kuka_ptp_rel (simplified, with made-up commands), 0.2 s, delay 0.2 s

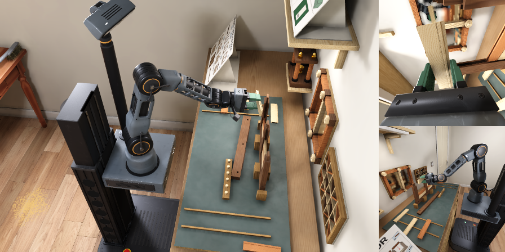R joints -31 9 123 37 -40 59, 554 211 292, 98 14 -12, -11 -9 -99, 35. Torso joints 502. Base. Camera 477 -956 1322, -13 68 -72, 99 16 -3

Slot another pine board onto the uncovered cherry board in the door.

PTP_REL {A1 0.43, A2 2.09, A3 -2.05, A4 0.49, A5 -1.12, A6 0.66}
GRIP(25.0)
